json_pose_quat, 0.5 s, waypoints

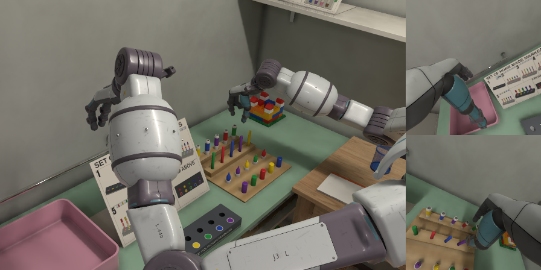R 820 -364 213, -2 0 -100, 97 -23 -2, 28, tips 22 24 153, 22 91 154, 8 54 93. L 752 316 465, 0 0 -100, -100 0 0, 119, tips 22 14 152, 30 -130 154, 6 -130 154. Base. Camera 22 889 1050, 52 -67 -54, -77 -64 6
{"right": {"position": [0.820, -0.364, 0.213], "rotation": [0.005, -0.784, -0.621, 0.007], "gripper": 0.028, "thumb": [0.022, 0.024, 0.153], "index": [0.022, 0.091, 0.154], "middle": [0.008, 0.054, 0.093]}, "left": {"position": [0.752, 0.316, 0.465], "rotation": [0.000, 0.707, -0.707, -0.001], "gripper": 0.119, "thumb": [0.022, 0.014, 0.152], "index": [0.030, -0.130, 0.154], "middle": [0.006, -0.130, 0.154]}, "base": [0.000, 0.000, 0.000]}

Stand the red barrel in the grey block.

{"right": {"position": [0.891, -0.391, 0.126], "rotation": [0.001, -0.793, -0.609, 0.006], "thumb": [0.022, 0.026, 0.153], "index": [0.022, 0.089, 0.154], "middle": [0.008, 0.054, 0.094]}, "left": {"rotation": [0.001, 0.707, -0.707, -0.001]}}
